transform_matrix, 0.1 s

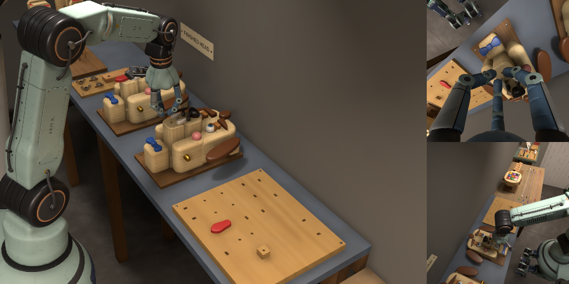R 369 208 185, 1 0 -100, 84 54 1, 14, tips 0 -12 147, 17 9 147, -12 7 147. Base. Camera -16 -933 957, 35 73 -59, 91 -42 2
matrix: -0.540 0.841 0.011 0.369 0.842 0.540 -0.003 0.208 -0.009 0.007 -1.000 0.185; gripper: 0.014; thumb: 0.000 -0.012 0.147; index: 0.017 0.009 0.147; middle: -0.012 0.007 0.147
base: 0.000 0.000 0.000

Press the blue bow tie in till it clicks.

matrix: -0.402 0.916 -0.002 0.349 0.916 0.402 -0.002 0.205 -0.001 -0.003 -1.000 0.168; gripper: 0.004; thumb: 0.000 -0.006 0.147; index: 0.012 0.007 0.147; middle: -0.007 0.004 0.147
